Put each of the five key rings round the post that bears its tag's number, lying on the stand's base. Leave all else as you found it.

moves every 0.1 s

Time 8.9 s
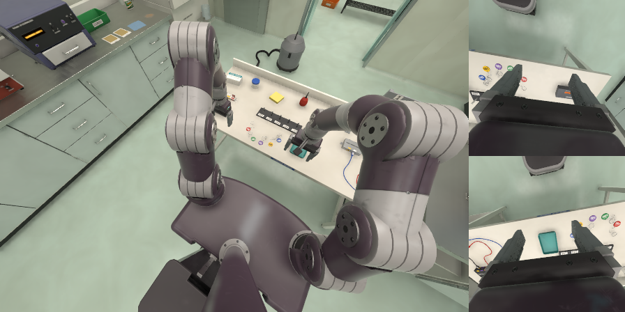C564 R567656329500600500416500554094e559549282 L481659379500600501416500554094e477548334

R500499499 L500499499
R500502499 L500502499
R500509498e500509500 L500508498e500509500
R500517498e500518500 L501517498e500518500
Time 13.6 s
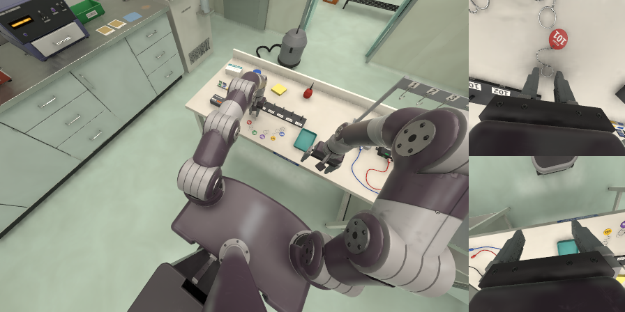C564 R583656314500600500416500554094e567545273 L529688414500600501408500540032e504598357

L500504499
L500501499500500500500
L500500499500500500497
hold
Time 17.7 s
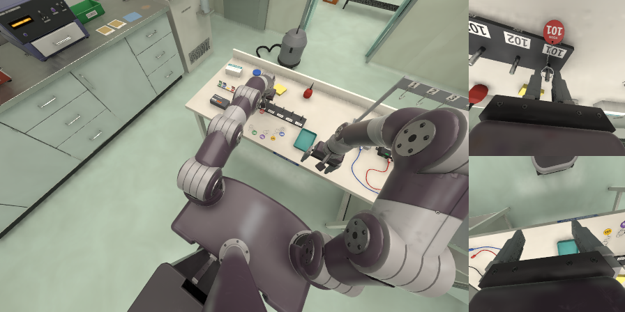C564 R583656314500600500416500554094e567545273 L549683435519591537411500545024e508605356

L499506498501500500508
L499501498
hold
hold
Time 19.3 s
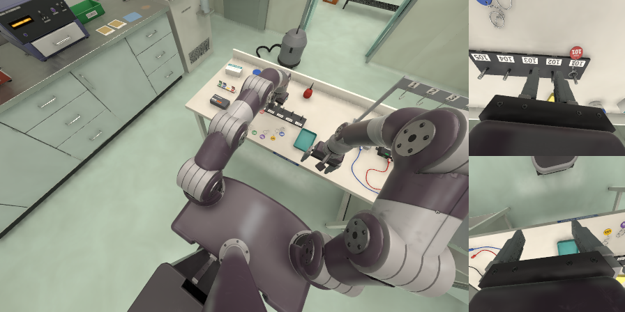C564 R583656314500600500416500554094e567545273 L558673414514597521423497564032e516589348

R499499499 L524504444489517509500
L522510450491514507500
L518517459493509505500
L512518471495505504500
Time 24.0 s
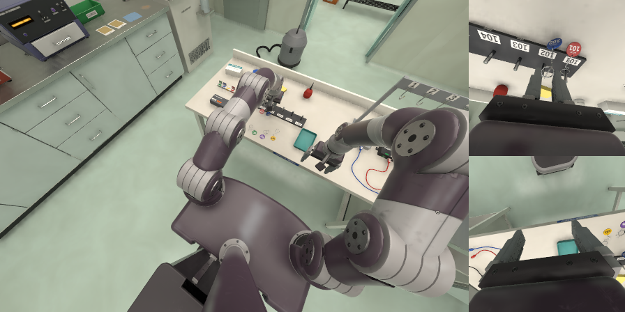C564 R583656314500600500416500554094e567545273 L556674422521592534411503546024e512587350

L514496515
L513497513
L510497509501500499500
L505498504
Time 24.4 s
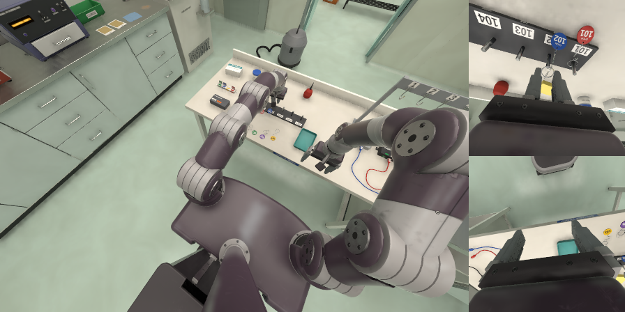C564 R583656314500600500416500554094e567545273 L561674427521592534411503546024e514597351

hold
hold
hold
hold
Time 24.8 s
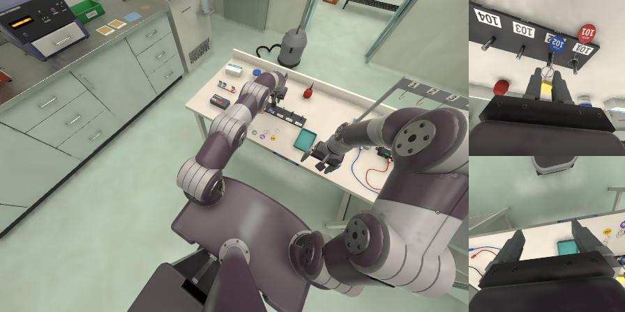C564 R583656314500600500416500554094e567545273 L561673427522591535412503546024e514597352

hold
L498501501
L496504502
L496509501
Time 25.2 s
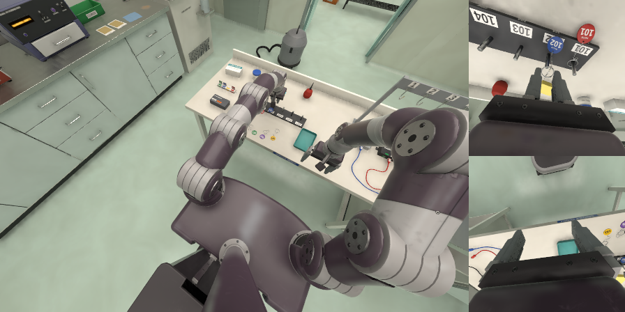C564 R583656314500600500416500554094e567545273 L561675428522591534412503546024e514599352

L498512500
L500516499
L502518499
L502516499
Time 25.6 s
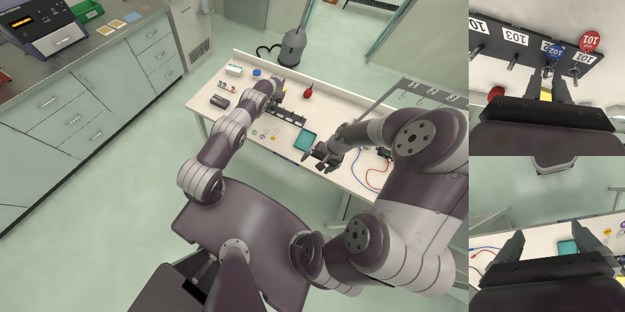C564 R583656314500600500416500554094e567545273 L561682428522591534412503546024e514605353

L501511499500500500508
hold
hold
hold
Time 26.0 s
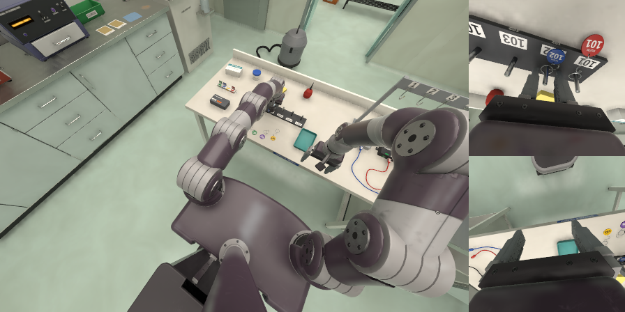C564 R583656314500600500416500554094e567545273 L561684428521591534412503546032e514609353

L499499498
L499498499
L499488499
L499478497
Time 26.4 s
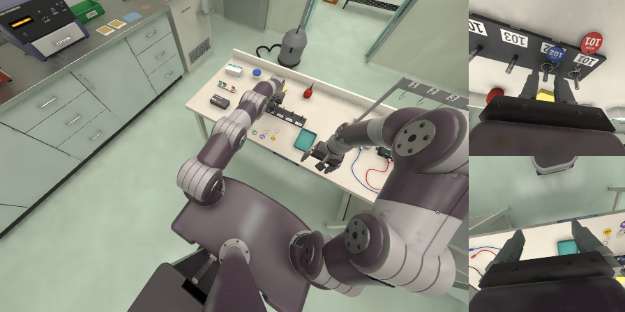C564 R583656314500600500416500554094e567545273 L561682428522591534412503546032e514607353

L500471487498501502500
L500471475494503504500
L501481458489505507500
L501494444485507510500
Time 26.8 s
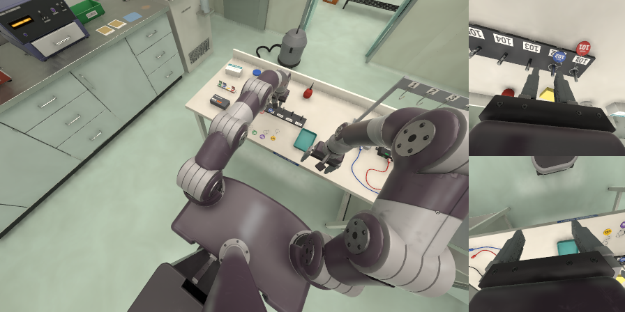C564 R583656314500600500416500554094e567545273 L561673416517596524414502551032e515593350

L501502436484508512500
L501504436484508512500
L501511441486507510500
L500516450489505508500
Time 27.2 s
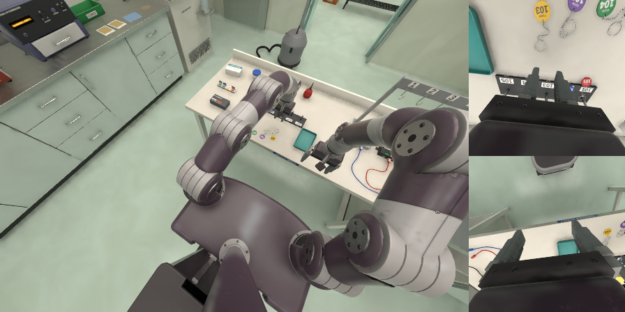C564 R583656314500600500416500554094e567545274 L562677392503600504419500559032e520586344

L499518465494503505500
L500516479497501502500
L500510490
L499503496
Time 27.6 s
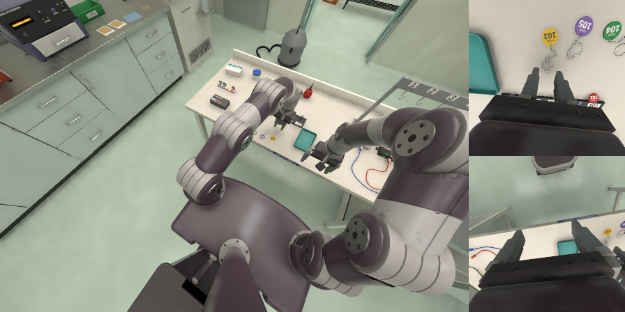C564 R583656314500600500416500554094e567545273 L562682384500600500420500560032e523587341

hold
hold
L499507499
L500515499
L500517499
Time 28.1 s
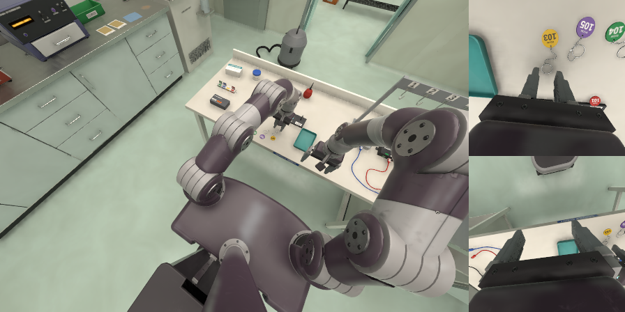C564 R583656314500600500416500554094e567545273 L562685384500600500420500560032e523589342

L500514500
L499510499
L499506499
L499502499
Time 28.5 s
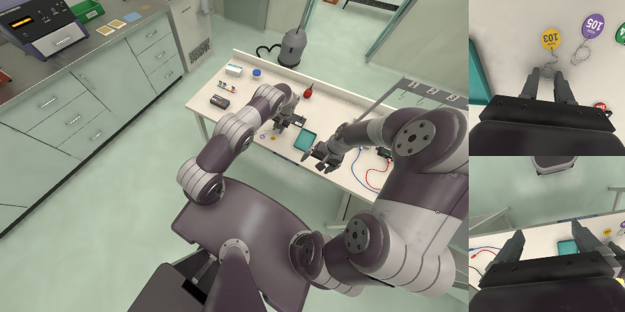C564 R583656314500600500416500554094e567545273 L562690384500600500420500560032e524593342

hold
hold
L499501499500500500497
hold
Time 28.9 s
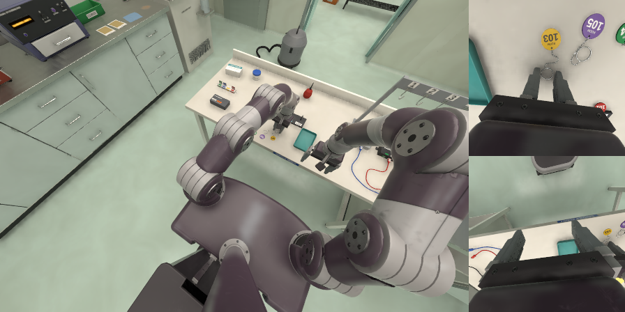C564 R583656315500600500416500554094e567545274 L562690384500600500420500560029e524593342

L499501499500500500497
hold
L499501499500500500497
hold
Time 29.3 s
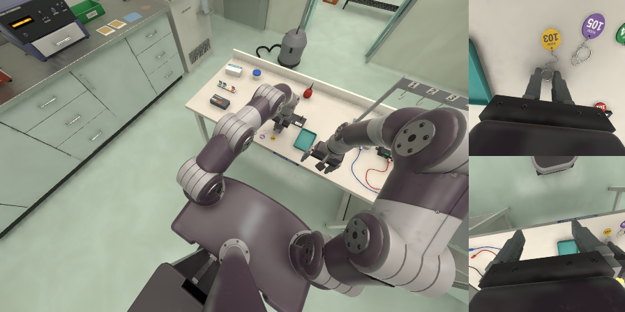C564 R583656315500600500416500554094e567545274 L562690385500600501420500560024e524592342

L499501499499500500497
hold
hold
hold
L499490499
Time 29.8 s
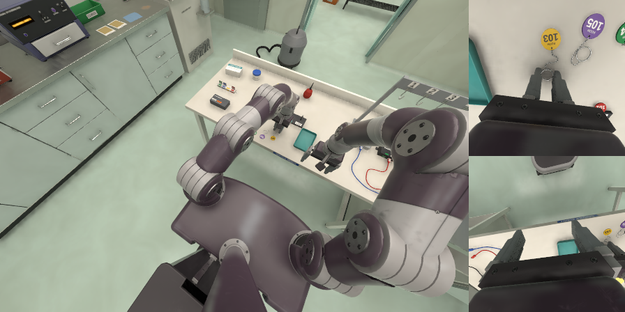C564 R583656315500600500416500554094e567545274 L562690385500600500420500560024e524593343

L499477499
L500459500
L500449500501500500500
L499446505503500498500
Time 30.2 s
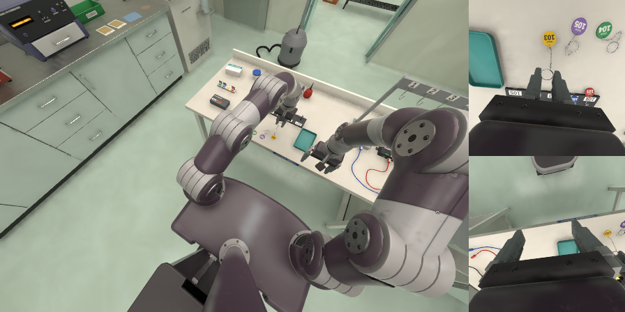C564 R583656314500600500416500554094e567545273 L562673385501600501420500560024e522582340

L499451513505500496500
L498463524510500492500
L498478532514501490500
L497495536516500489500
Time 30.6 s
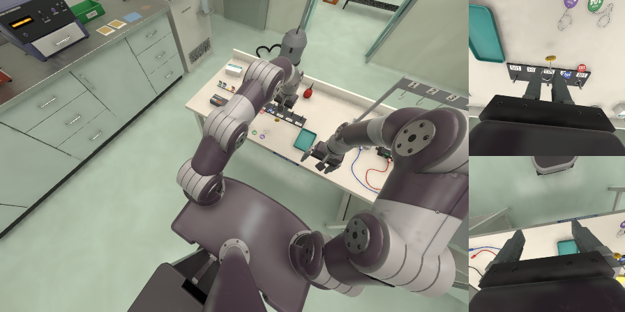C564 R583656314500600500416500554094e567545274 L561661394511598514420501561024e516571339

L497508535516500489500
L497518527513500491500
L500522520510500494500
L506520516506500497500
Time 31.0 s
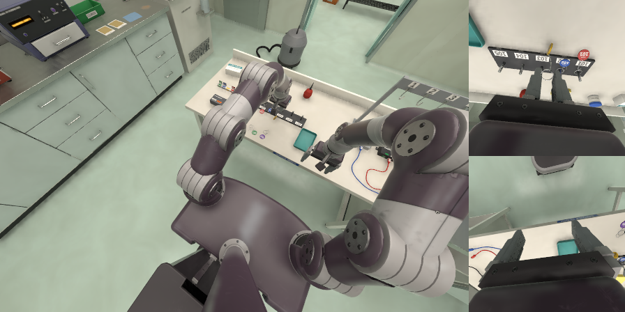C564 R583656314500600500416500554094e567545273 L561668407523592531420500561024e514574342

L514515516
L521511519
L524510521
L521508519500500499500
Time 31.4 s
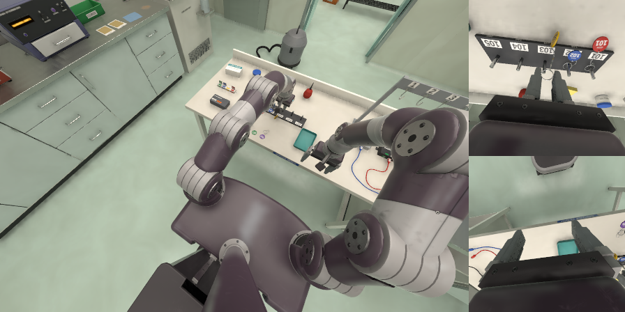C564 R583656314500600500416500554094e567545273 L570673415524592532420499561024e518588346

L516505514
L509502507
hold
hold
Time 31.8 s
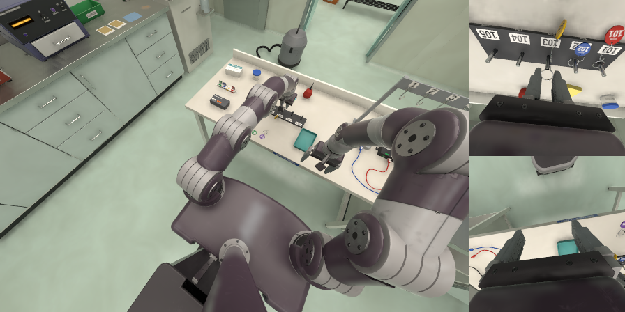C564 R583656314500600500416500554094e567545273 L573674418524592532420500561024e520597347

hold
hold
hold
hold
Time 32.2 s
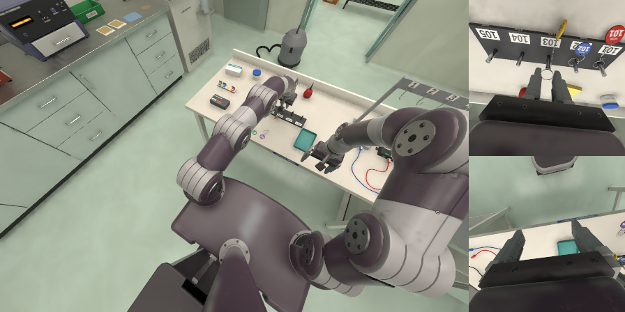C564 R583656314500600500416500554094e567545273 L573674418525591532421500561024e520597347

hold
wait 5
L500504499
L500510499
L499518499
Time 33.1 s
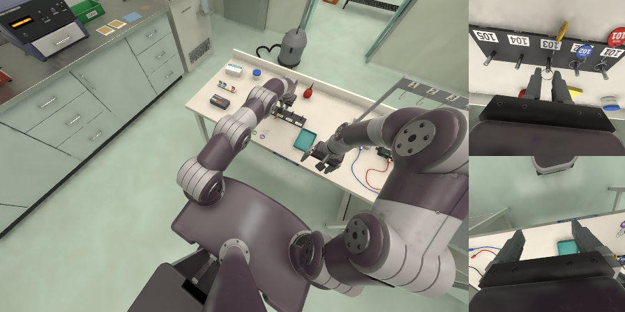C564 R583656314500600500416500554094e567545273 L574676418525591532421500561024e520599348

L499523499
L499520499
L499514498500500500508
L499506499
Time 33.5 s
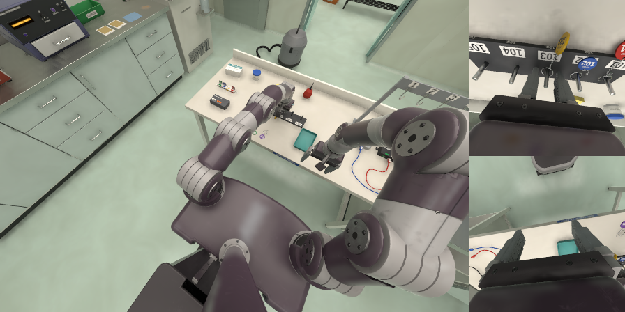C564 R583656314500600500416500554094e567545273 L573685418524592532421500561032e520606348

hold
hold
hold
hold
L500488498
